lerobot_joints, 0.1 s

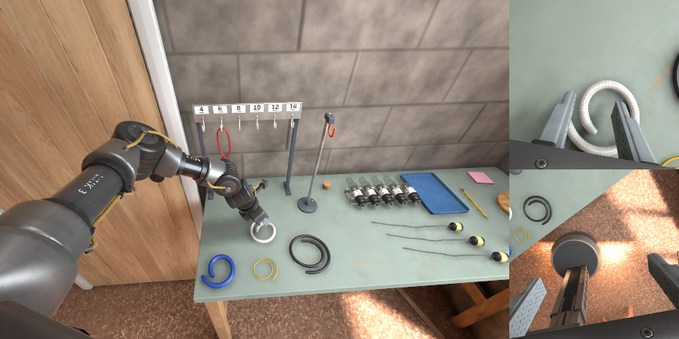R joints 157 -5 142 76 84 72 -131, 487 -312 1501, 0 0 -100, 0 -100 0, 110. L joints 82 23 -123 82 -29 -11 -73, 620 152 907, 33 -28 -90, -64 -77 0, 40. Torso joints 888. Base. Head 18 41. Camera 130 26 1592, 72 23 -66, 30 -95 0
{"right_j1.pos": 156.7, "right_j2.pos": -5.4, "right_j3.pos": 142.0, "right_j4.pos": 76.1, "right_j5.pos": 84.1, "right_j6.pos": 71.7, "right_j7.pos": -130.6, "right_grip.pos": 100, "left_j1.pos": 81.7, "left_j2.pos": 23.5, "left_j3.pos": -122.7, "left_j4.pos": 81.5, "left_j5.pos": -28.6, "left_j6.pos": -10.6, "left_j7.pos": -73.1, "left_grip.pos": 36, "t1.pos": 888.3, "forward.pos": 0.0, "left.pos": 0.0, "turn_left.pos": 0.0, "pan.pos": 17.6, "tilt.pos": 41.3}

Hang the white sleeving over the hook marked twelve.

{"right_j1.pos": 156.7, "right_j2.pos": -5.9, "right_j3.pos": 141.4, "right_j4.pos": 76.6, "right_j5.pos": 84.1, "right_j6.pos": 71.2, "right_j7.pos": -131.0, "right_grip.pos": 100, "left_j1.pos": 79.4, "left_j2.pos": 20.9, "left_j3.pos": -123.6, "left_j4.pos": 75.0, "left_j5.pos": -26.2, "left_j6.pos": -6.6, "left_j7.pos": -77.4, "left_grip.pos": 36, "t1.pos": 889.6, "forward.pos": 0.0, "left.pos": 0.0, "turn_left.pos": 0.0, "pan.pos": 17.6, "tilt.pos": 41.3}
